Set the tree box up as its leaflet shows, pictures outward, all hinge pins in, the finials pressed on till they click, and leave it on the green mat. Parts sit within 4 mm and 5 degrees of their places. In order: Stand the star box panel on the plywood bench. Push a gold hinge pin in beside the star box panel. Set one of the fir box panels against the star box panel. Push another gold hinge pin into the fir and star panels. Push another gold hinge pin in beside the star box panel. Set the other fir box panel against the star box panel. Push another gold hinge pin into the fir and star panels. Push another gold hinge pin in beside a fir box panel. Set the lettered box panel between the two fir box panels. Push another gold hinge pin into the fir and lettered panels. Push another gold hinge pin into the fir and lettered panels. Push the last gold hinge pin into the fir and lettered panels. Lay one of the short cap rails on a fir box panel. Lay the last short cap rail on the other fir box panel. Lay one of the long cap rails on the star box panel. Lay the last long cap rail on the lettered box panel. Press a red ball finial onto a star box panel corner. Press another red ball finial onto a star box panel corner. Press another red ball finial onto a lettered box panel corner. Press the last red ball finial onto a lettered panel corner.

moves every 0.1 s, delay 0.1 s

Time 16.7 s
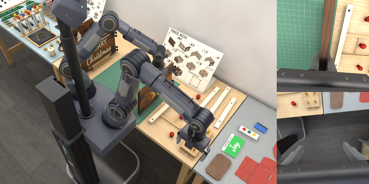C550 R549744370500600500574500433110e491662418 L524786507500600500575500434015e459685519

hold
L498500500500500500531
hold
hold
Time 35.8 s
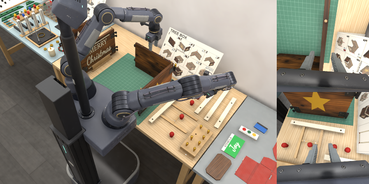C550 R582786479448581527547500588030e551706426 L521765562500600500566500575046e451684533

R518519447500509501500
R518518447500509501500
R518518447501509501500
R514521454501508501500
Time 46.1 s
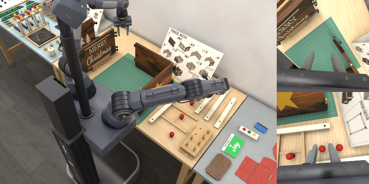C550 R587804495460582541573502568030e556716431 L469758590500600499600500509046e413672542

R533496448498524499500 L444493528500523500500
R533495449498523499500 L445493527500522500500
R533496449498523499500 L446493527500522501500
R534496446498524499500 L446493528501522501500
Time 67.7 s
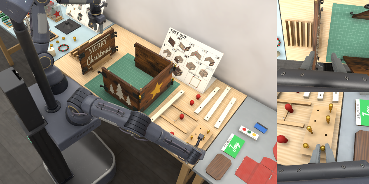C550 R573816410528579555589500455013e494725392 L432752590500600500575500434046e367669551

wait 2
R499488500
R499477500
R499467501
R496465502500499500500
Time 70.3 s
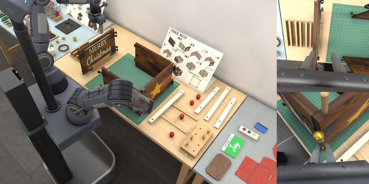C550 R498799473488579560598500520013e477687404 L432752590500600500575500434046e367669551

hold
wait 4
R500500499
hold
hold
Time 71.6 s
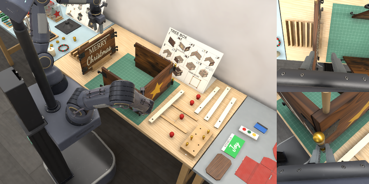C550 R498800473488579560598500521013e479688404 L432752590500600500575500434046e367669551

R499505500
R499504500
R499502500
hold
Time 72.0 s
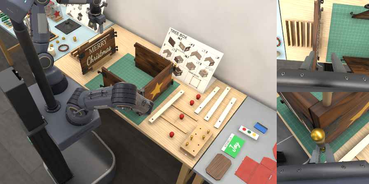C550 R498803473488579560598499521013e481691403 L432752590500600500575500434046e367669551

hold
R499499499
hold
R499503500
R499507500
R499510499
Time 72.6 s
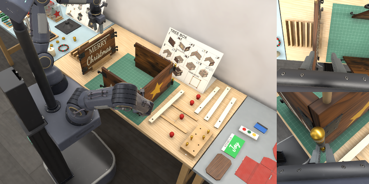C550 R498804473488579560598499521013e481691403 L432752590500600500575500434046e367669551

R499511499
R499512500
R499513500
R499511499
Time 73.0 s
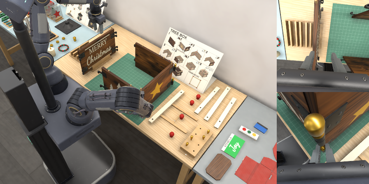C550 R498810473488579560598499521013e486697402 L432752590500600500575500434046e367669551

R499507499
R499503500
hold
hold
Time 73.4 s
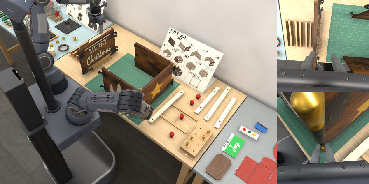C550 R498812473488579560598499521013e487699401 L432752590500600500575500434046e367669551

R499501500500500500517
hold
hold
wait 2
R499500500
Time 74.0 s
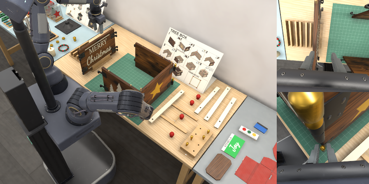C550 R498813473488579560598499521030e487699401 L432752590500600500575500434046e368669551

hold
R502495494
R505489485
R514485476499502500500
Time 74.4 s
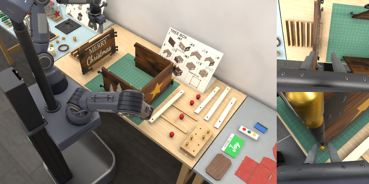C550 R498812472488579560598499521030e486699401 L432752590500600500575500434046e367669551

R525485472499506500500
R538488471499511500500
R547492473498515501500e498496502
R553494473497517501500e503499505
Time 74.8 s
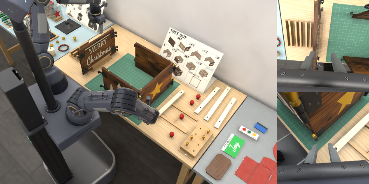C550 R509806461493580560599499513030e481694398 L432752590500600500575500434046e367669551

R554494473497518501500e504502504
R555495472498518500500e506505504
R554495473498518500500e508507505
R555494473497518500500e510508505
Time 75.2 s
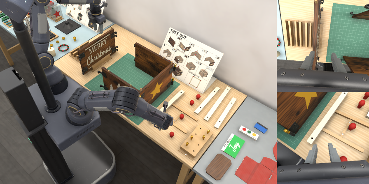C550 R532804449506582557599501487030e482694400 L432753590500600500575500434046e367669551

R553494472497518501500e512510506
R554494472497518501500
R555494472497518500500
R553494473497518500500
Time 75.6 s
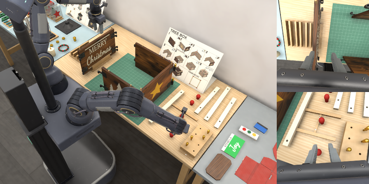C550 R555802436519584550592502461030e487699403 L432752590500600500575500434046e367669551

R553494472497518500500
R549501478498516500500
R541511488498512500500
R529517497499508500500
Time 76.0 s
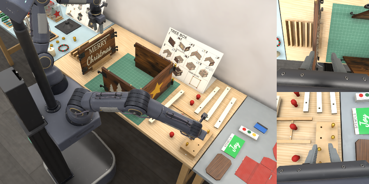C550 R578801425530586541579501439030e495707407 L432752590500600500575500434046e367669551

R517517503499504499500
R507512504
hold
hold
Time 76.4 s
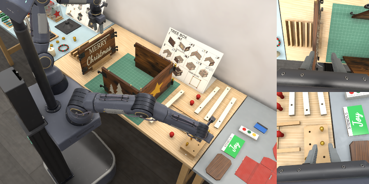C550 R587808425533587537575500434030e500717410 L432752590500600500575500434046e367669551

hold
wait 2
R498498500
hold
hold
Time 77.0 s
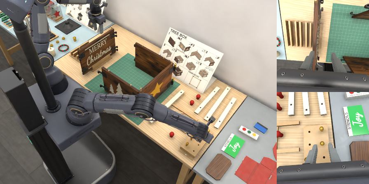C550 R587808425533587537575500434030e500717410 L432752589500600500575500434046e367669551

R499500501 L498501501
R501506503 L494510503
R502511505 L490520507
R503513506 L487531510
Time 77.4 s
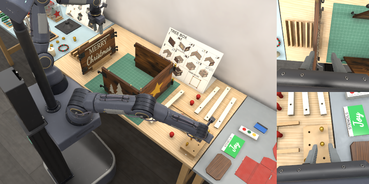C550 R588810426533587537575500434030e501718411 L431755590500600500575500434046e367669552

R503510505 L487537511
R502509504 L488538509e506509515
R502507504 L491536506500500500500
L494534503
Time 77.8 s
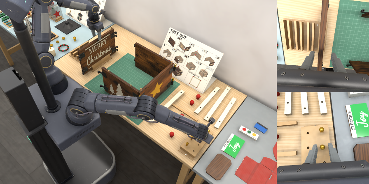C550 R589815428533587537575500434030e503723412 L426771595500600500575500434046e369672556

R499501501 L497532501
L498527500
L499519500
L499510500
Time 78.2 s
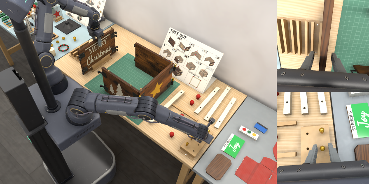C550 R590816428533587537575500434030e503724412 L426784595500600500575500434046e374676561

hold
hold
R499498500500500500470 L498499500500500500460
L498499500500500500460
L499499501500500500460
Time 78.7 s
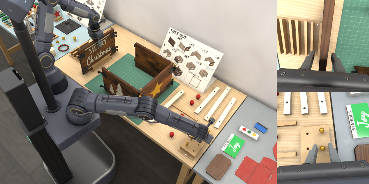C550 R590816428533587537575500434030e503724412 L426785595500600500575500434046e375677562

hold
hold
L498500499500500500464
hold
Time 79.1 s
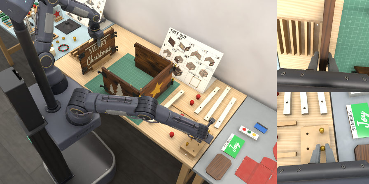C550 R590816428533587537575500434013e503724412 L426785595500600500575500434015e375677562

hold
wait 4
R498488500 L498486500
R498477500 L498472500500501500500
R498468500 L500460500500503499500
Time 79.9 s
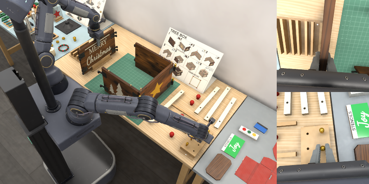C550 R590814428533587537575500434013e503723412 L425784595499600500575500434015e374676561

R497464501500499500500 L501457499500507499500
R490460511500495500500 L503470498500516499500
R480460522500490500500 L504488496500525499500
R470462536499484500500 L504497495500529500500
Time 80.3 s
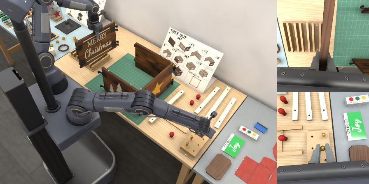C550 R588800430532587538577500436013e500713413 L426769595500600499566500425015e369672557

R462469542499480501500 L503498495501529500500
R459471546499478501500 L504498495500529500500
R458472546499478501500 L505497494500529499500
R459472546499478501500 L505498495500529499500
